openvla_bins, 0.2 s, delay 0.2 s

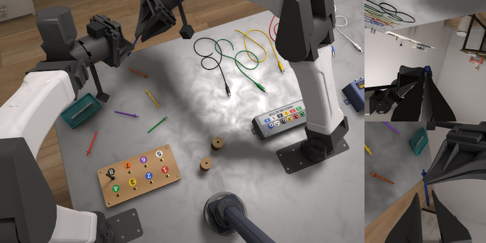R -103 -218 636, -81 46 37, -47 -13 -87, 22. L -133 -189 636, 58 -54 61, -80 -53 29, 4. Camera 667, 1 -36 -93

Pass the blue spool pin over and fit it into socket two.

128 128 128 128 128 128 27 128 128 128 128 128 128 0
